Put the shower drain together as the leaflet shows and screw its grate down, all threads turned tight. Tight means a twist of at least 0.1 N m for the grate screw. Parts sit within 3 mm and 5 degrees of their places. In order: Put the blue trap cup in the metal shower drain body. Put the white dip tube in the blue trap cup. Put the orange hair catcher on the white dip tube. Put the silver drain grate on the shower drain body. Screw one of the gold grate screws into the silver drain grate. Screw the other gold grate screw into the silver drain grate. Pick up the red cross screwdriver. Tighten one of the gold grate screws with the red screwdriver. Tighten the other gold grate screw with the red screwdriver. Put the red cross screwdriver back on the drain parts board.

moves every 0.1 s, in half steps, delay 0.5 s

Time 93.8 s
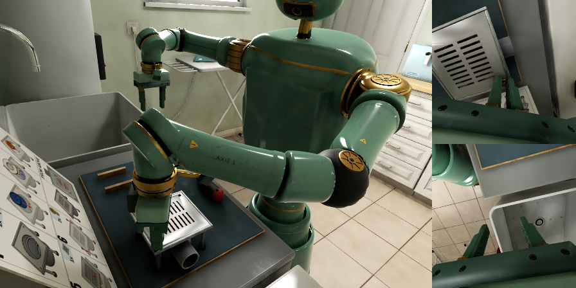C529 R452597475500600500418500443060e468548546 L481607340500600499487499401010e553564337

hold
hold
hold
hold
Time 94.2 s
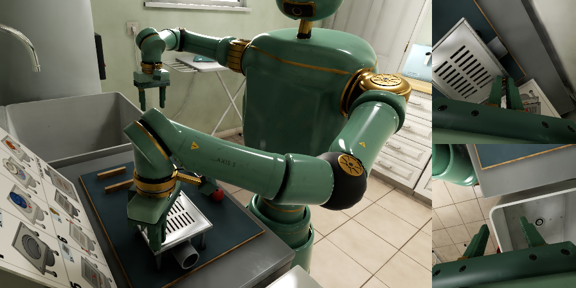C529 R452597475500600500418500443060e468548546 L481607340500600499477499403010e553565337

hold
L500476504500496500540
L497454514500486500500
L490458545500454500500e484456503
L480476576500422500500e475458514
L475490590500406502500e470464521
L476496594500402502500
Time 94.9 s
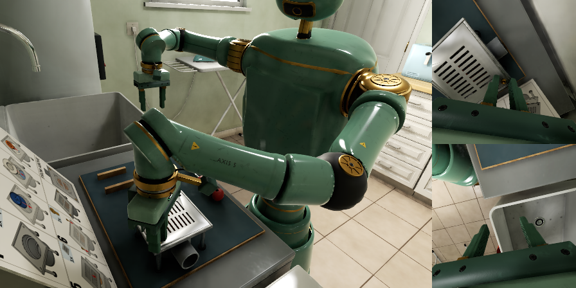C529 R452597475500600500418500443060e468548546 L481607340500600500477500403022e553563337

L478500594500400502500
L478498594500400502500
L476498594500400502500
L476498594500400502500
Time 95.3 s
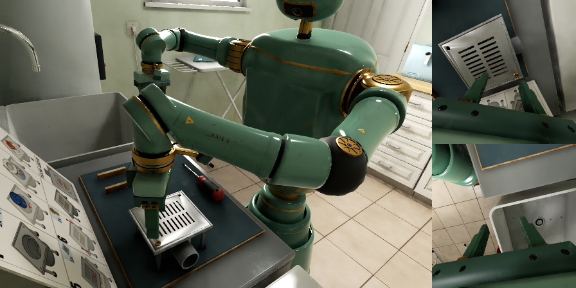C529 R452597475500600500418500443060e468548546 L478600351500600499518499402060e548555340

L476498594500402504500
L478498592500402504500
L478498592502402502500
L478498594502402502500
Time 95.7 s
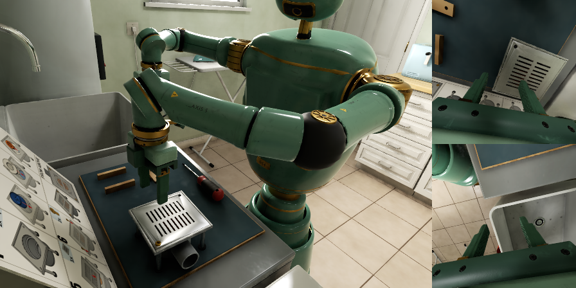C529 R452597475500600500418500443060e468548546 L473600372500600499580499440060e540548348

L476498594500400502500
L478502592500402502500
L479520588500408504500
L480540576500420504500
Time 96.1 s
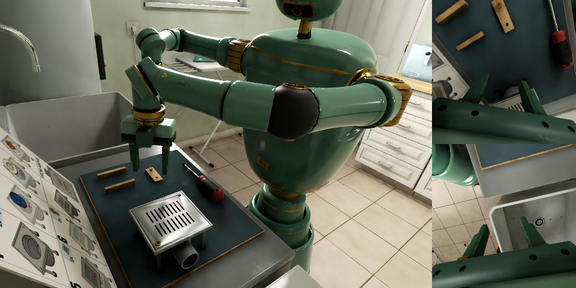C529 R452597475500600500418500443060e468548546 L468600392500600499599500510060e531542360

L488554545500450502500
L497556514
L502536500
hold
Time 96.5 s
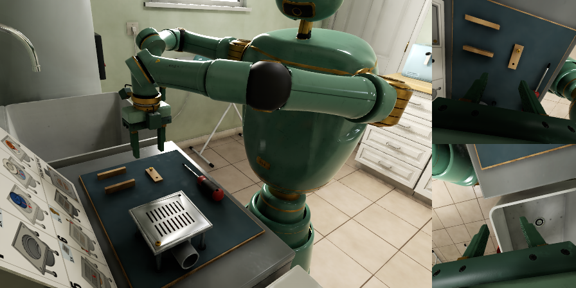C529 R452597475500600500418500443060e468548546 L463600412501600499567500574060e525538378

hold
L500498500500500500500
hold
L502500500
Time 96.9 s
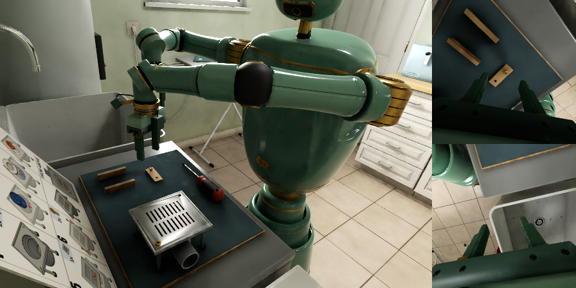C529 R452597475500600500418500443060e468548546 L461612420500600499541501591060e522544384

hold
L502502500500500500465
L504516504
L506530505
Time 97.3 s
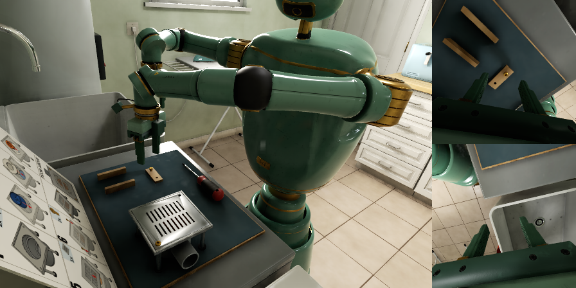C529 R452597475500600500418500443060e468548546 L460612420500600499541501591060e522544384

L506534505502500500500
L504532504
L504526502
L502520502
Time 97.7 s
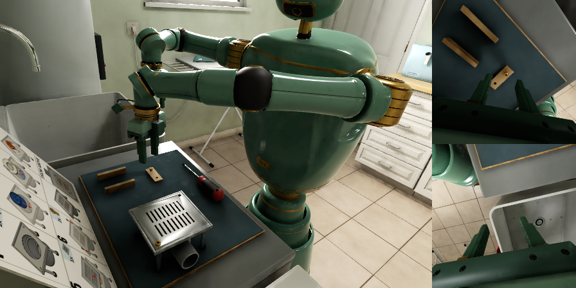C529 R452597475500600500418500443060e468548546 L461613420500600499542501591024e522545384

L500510500
hold
L502500500
L502500500500500500476
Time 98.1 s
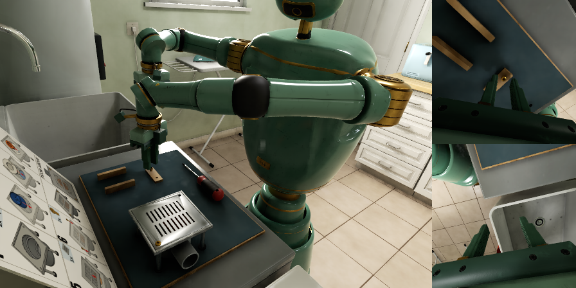C529 R452597475500600500418500443060e468548546 L462620421500600500541500591025e522549384

hold
hold
hold
hold
hold
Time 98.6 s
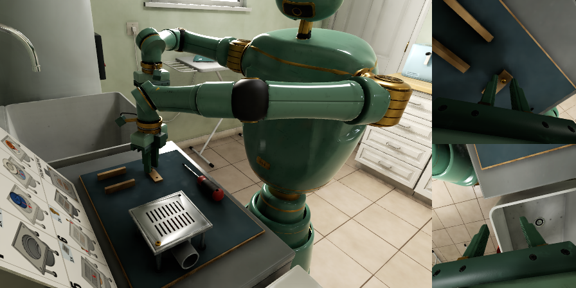C529 R452597475500600500418500443060e468548546 L462622421500600500541500591025e522550384

L500486500
L500470500
L502454500
L502440500
L502416498500498500500
L507402489500492500500
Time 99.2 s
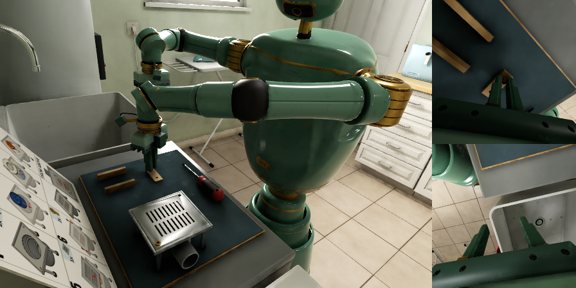C529 R452597475500600500418500443060e468548546 L462621421500600500542500591010e522550384

L526422456500470500500
L546456422500446500500
L556484401502434500500
L558498397502430498500
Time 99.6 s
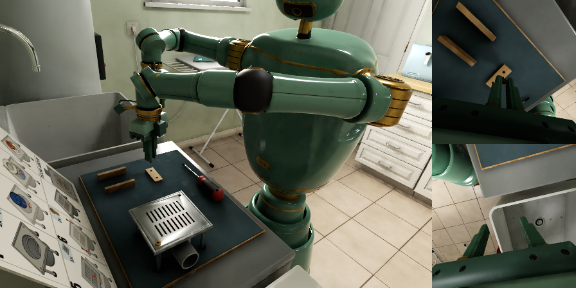C529 R452597475500600500418500443060e468548546 L462608421500600500541500591010e523542382

L560504397502428498500e557462419
L560504397500428498500e562464429
L558504401500432500500e565468434
L554508407500438500500
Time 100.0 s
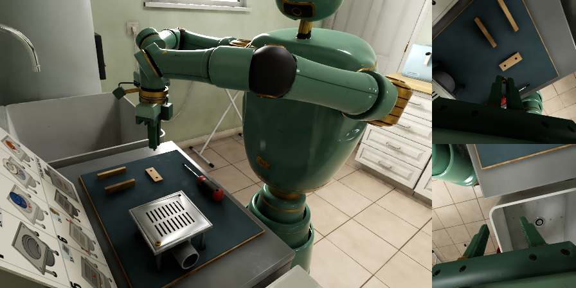C529 R452597475500600500418500443060e468548546 L470597407499600500509500600010e530530367

L539518435500456498500
L519526468500476498500
L507518489
L502506498
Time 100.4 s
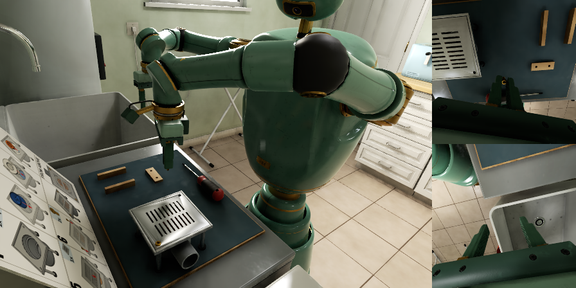C529 R452597475500600500418500443060e468548546 L482598385499600500458499591010e544523351

L502500500500500500500
L502500500
hold
hold
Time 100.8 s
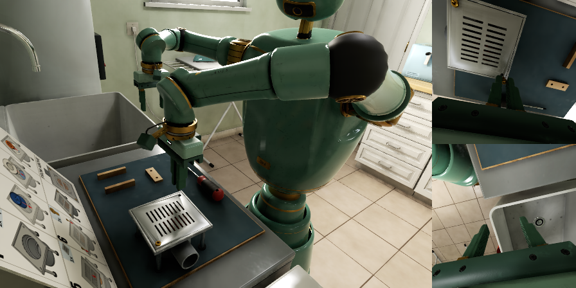C529 R452597475500600500418500443060e468548546 L487602376500600500439500579010e549522345

L500500500
hold
L500500500
hold
hold
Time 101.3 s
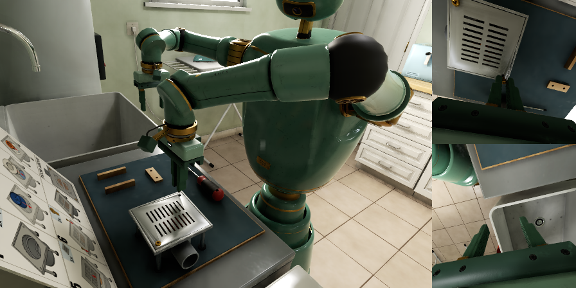C529 R452597475500600500418500443060e468548546 L487602376500600500439500579010e549522345

L504508500
L506516498
L504518498
L502514498
hold
L502502500
hold
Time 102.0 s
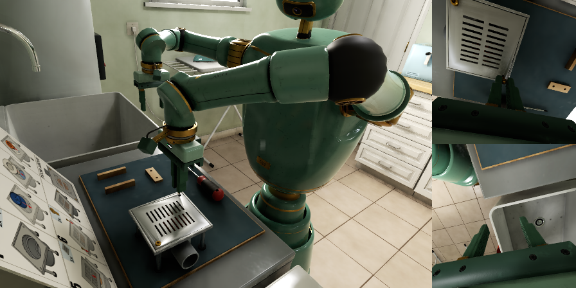C529 R452597475500600500418500443060e468548546 L487604375500600500439500579010e549524345

hold
R522500470 L500504500
R545500438 L500506500
R561498417e451490424 L502508500
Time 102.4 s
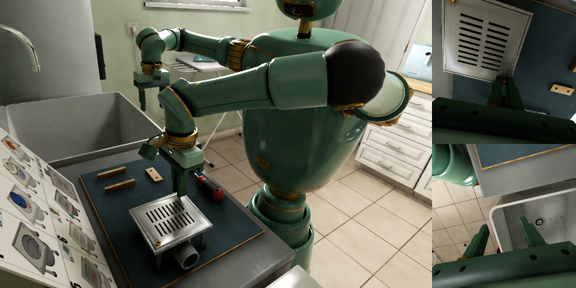C529 R452597475500600500418500443060e468548546 L487606375500600500439500579010e549525344

R570498406 L502508500498506500500
R574500400500500500500 L502508498498544500500
R572502398 L502508498500584498500
R572500396 L502508498500602496500
R572500398498500500500 L500508498500608498500
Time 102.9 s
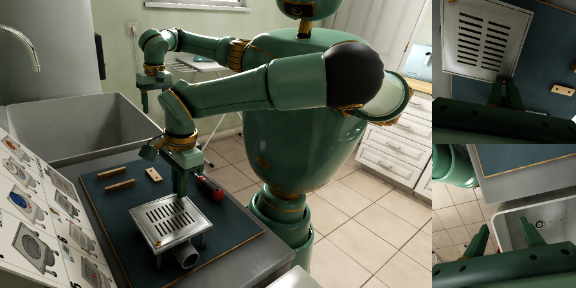C529 R458597467500600500418500443060e461547537 L487607375500600500439500579010e548525344

R565500410 L500508498500610498500
R552500427 L500508498500610498500
R531500457 L502508498500610498500
L502508498500608500500
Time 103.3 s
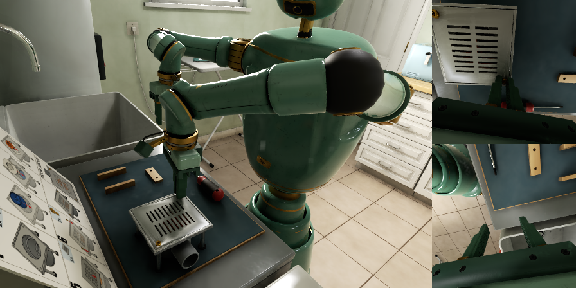C529 R474597445499600501418500443060e451547510 L487607375500600500475500597010e549530342

L502508500500608498500
L502508500500610498500
L502508500500610498500
L502508498500610498500
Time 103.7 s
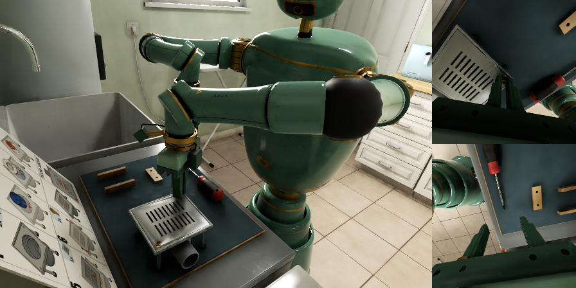C529 R487597427499600501418500442060e450548489 L487607375500600500554500584010e549538339

L502508498500610498500
L502508498500610498500
L502508498500610498500
L502508498500610498500
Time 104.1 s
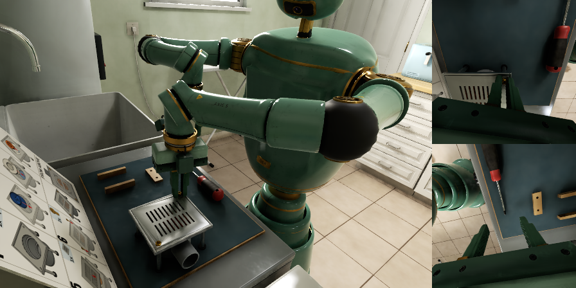C529 R487597427500600500418500443060e450549489 L487607375500600500598500519010e550545338

L502508498500610498500
L502508498500610498500
L502508498500608498500
L502508498500610498500
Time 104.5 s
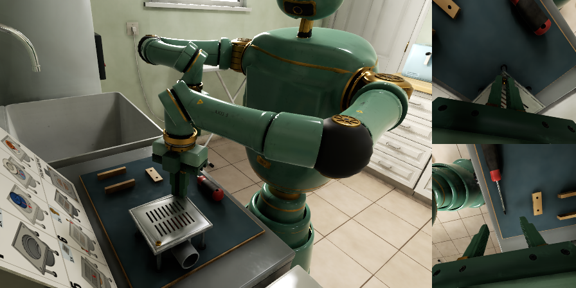C529 R487597427500600500418500443060e450549489 L487607375500600500581500441010e550552338

L502508498500608498500
L502508498500598498500
L502508498500562500500
L502508498500524500500
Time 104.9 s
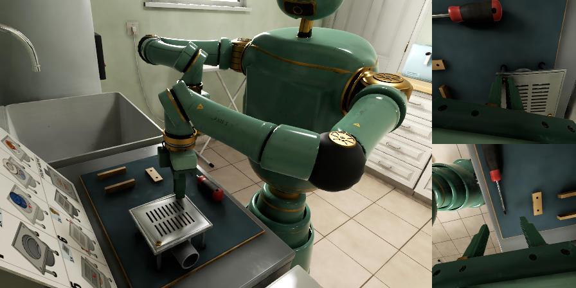C529 R487597427500600500418500443060e450549489 L487607375500600500512500401010e550559339

hold
hold
L502508498498500498510
hold
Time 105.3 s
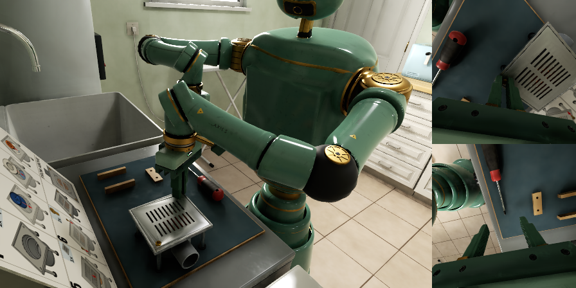C529 R487597427500600500418500443060e450549489 L487607375500600500443500418010e550564340

L502508498500500500500
hold
L502504498500494500500
L502504498500462500500
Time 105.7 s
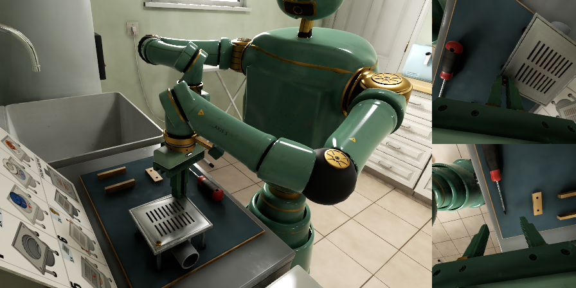C529 R487597427500600500418500443060e450549489 L487607375500600500439500421010e550564340

L502502500498424500500
L500502500498402500500
L498500500500392502500
L496500500500390502500
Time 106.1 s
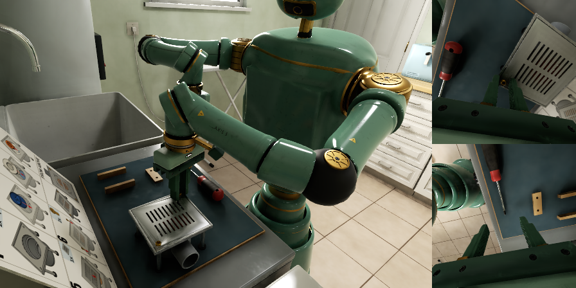C529 R487597427500600500418500443060e450549489 L487607375500600500439500420020e550565340

L498500500498390502500
L500500500498390502500
L500500500500388502500
L500500500500388502500
